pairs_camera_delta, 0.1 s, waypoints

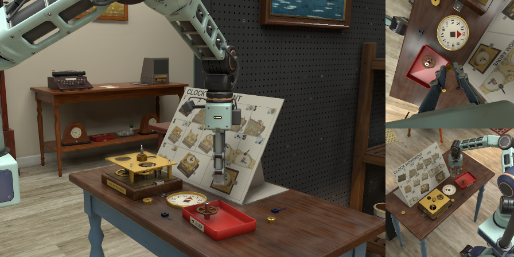R 66 114 1011, 1 98 20, 15 -20 97, 23. Base. Camera 395, 1 -98 -19

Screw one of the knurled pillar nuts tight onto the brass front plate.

position x=-91 y=-37 z=+36 rotation rx=+0.3 ry=-14.8 rz=-2.5 grip=-5 | base forward=-1 left=-1 turn_left=+0.0
